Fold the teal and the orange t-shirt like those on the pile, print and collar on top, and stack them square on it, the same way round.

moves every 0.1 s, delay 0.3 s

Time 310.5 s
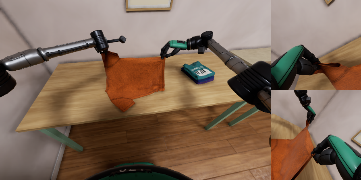C547 R542578392453587514417450525000t512546623i522550626m504555627r488547622l472549609e584548300 L452575398487591540529542414000t515459625i522448626m505450625r487453621l473451609e411536291

hold
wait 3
R500499500 L500499499
Re502501500 Le498501500
R500498500e505504500 L500498500e498504501
R501499500500500501500e507507500 L500499500e498507501
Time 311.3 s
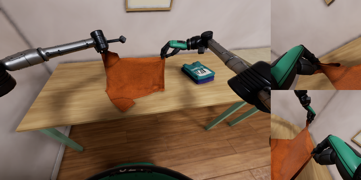C547 R542578392453587514417450525000t512546623i522550626m504555627r488547622l472549609e584548300 L452575398487591540529542414000t515459625i522448626m505450625r487453621l473451609e411536291

R501498500e507509500 Le497507501
Re508511500 Le497508501
Re508513500 Le496510502
R500498500e509514501 L499498499e496512502
Re509514501 Le496513503
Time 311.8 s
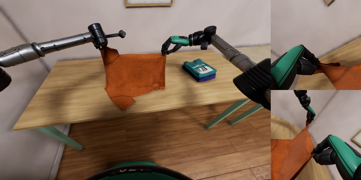C548 R542573391452587514417450525000t512546623i522550626m504555627r488547622l472549609e586545298 L452569397487591540529542414000t515459625i522448626m505450625r487453621l473451609e410533290

R500498500e508515502 Le496513503
Re507515502 Le497513503
Re507514502 Le497513503
Re506514502 Le497513504
R500499500e505514503 L500499500e497513504
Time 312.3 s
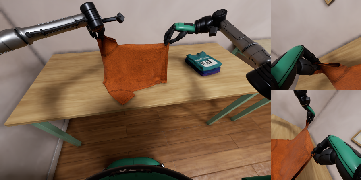C550 R543561387452587514417450525000t512546623i522550626m504555627r488547622l472549609e591541295 L452557393487591540529542414000t515459625i522448626m505450625r487453621l473451609e409528288

Re505514503 L500499500e497513504
Re505514503 Le498513504
R500499500e504512503 L500499500e498511503
R500499500e503509503 Le498508503
Re502507502 L500500499
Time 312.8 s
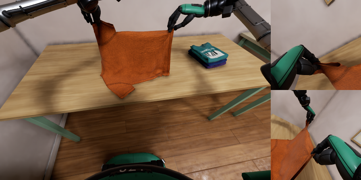C552 R543549383452587514417450525000t512546623i522550626m504555627r488547622l472549609e594537292 L453545388487591540529542414000t515459625i522448626m505450625r487453621l473451609e408523286

R500501499
L500500500
hold
R500501500
hold
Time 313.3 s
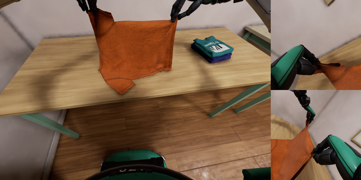C554 R543542380452587514417450525000t512546623i522550626m504555627r488547622l472549609e596535291 L453539386487591540529542414000t515459625i522448626m505450625r487453621l473451609e407521284

hold
hold
hold
R500500499 L500500499
B500499500
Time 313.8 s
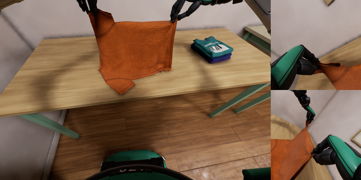C554 R543543380452587514417450525000t512546623i522550626m504555627r488547622l472549609e596535291 L453539386487591540529542414000t515459625i522448626m505450625r487453621l473451609e408521284

R499500498 L499500498 B501498500
R499500497 L499500498 B502498501
R500500497 L499500498500501500500 B503498501
R499500497 L498501497 B503497501
R498500496 L497500496 B504496501
R498500494500501500500 L497500495 B504495502
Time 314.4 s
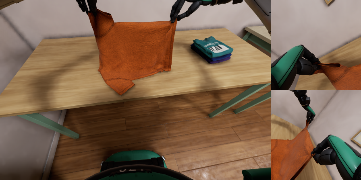C554 R543543379452587514417450525000t512546623i522550626m504555627r488547622l472549609e597536290 L453539386487591540529542414000t515459625i522448626m505450625r487453621l473451609e407521284

R498499494 L498499495 B505495502
R497499493 L498500495 B505495502
R496500493 L497500494500501500500 B506494502
R496500492 L495501494 B507493503
R497499492500501500500 L496500493 B507493503
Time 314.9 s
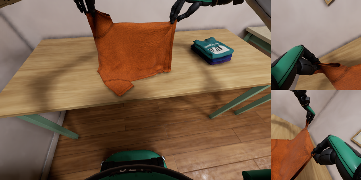C554 R542543377452587515417450525000t512546623i522550626m504555627r488547622l472549609e599537288 L451539383487591540528542414000t515459625i522448626m505450625r487453621l473451609e404521283

R497500492 L497500493 B507492502
R496500490 L495499492 B508491503
R495499489 L495499491500501500500 B509491503
R495500490500501500500 L495500492 B509491503
R494500489 L494501492 B509491503
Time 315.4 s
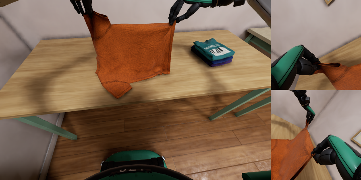C554 R540543372452587515417450526000t512546623i522550626m504555627r488547622l472549609e603538285 L449539380487591540527542414000t515459625i522448626m505450625r487453621l473451609e401522280

R494499488500501500500 L494500490500501500500 B510490504
R494499488 L494499489 B510490504
R494500488 L495499490 B510489504
R494500487500501500500 L495500490 B511489504
R494499487 L493500490500501500500 B511488504
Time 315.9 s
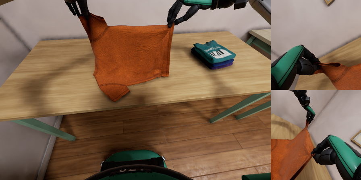C554 R537543366453587516418450527000t512546623i522550626m504555627r488547622l472549609e607539280 L447539375488591541526542413000t515459625i522448626m505450625r487453621l473451609e396522277

R494500487 L493500490 B511488504
R493499487500501500500 L493499489 B511488504
R493498486 L494498488500501500500 B512488504
R493499486 L493499489 B512488504
R493500486500501501500e507496492 L492500489500501500500 B512488505
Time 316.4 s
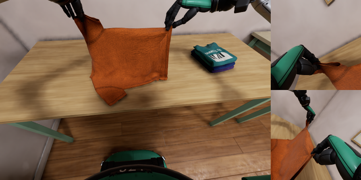C554 R533543359453587516418450528000t512546623i522550626m504555627r488547622l472549609e611539276 L443539369489591541525542413000t515459625i522448626m505450625r487453621l473451609e391523272

R493500486 L493500489 B512488505
R492499486500501500500 L493499488500501500500 B512488505
R492499486 L493499489e492498489 B512487504
R492500485499501500500 L492500489e492496488 B512487504
R493500486 L493500489500501500500e492499488 B512487504
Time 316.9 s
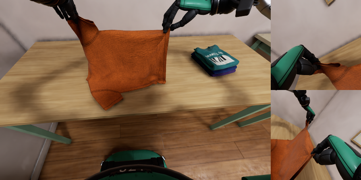C554 R529542352453586517419450529000t512546623i522550626m504555627r488547622l472549609e615538271 L440539363489590541524543413000t515459625i522448626m505450625r487453621l473451609e387524266

R493499486500501500500 L493499488 B512488505
R492500486 L492501489499501500500 B512488505
R492499487500501500500 L492499489 B512488504
R492500487 L492500489500501501500 B512488504
R493500487500501500500 L494499489 B512488504
